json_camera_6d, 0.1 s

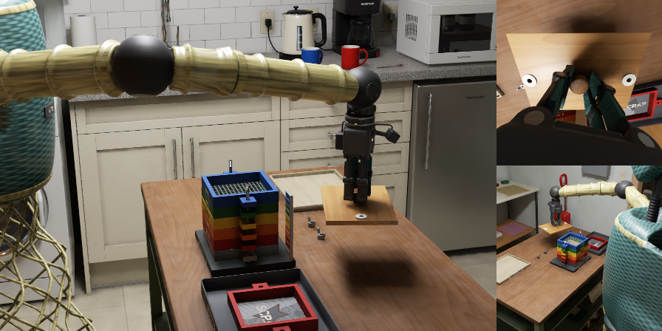R 241 54 1680, 1 95 31, -33 30 -90, 29. Base. Camera 771, -2 -95 -32
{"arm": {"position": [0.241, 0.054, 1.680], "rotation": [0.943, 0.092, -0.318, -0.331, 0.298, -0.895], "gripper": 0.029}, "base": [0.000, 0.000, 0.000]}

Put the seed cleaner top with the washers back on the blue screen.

{"arm": {"position": [0.220, 0.029, 1.678], "rotation": [0.949, 0.087, -0.303, -0.315, 0.300, -0.901], "gripper": 0.000}, "base": [0.000, 0.000, 0.000]}
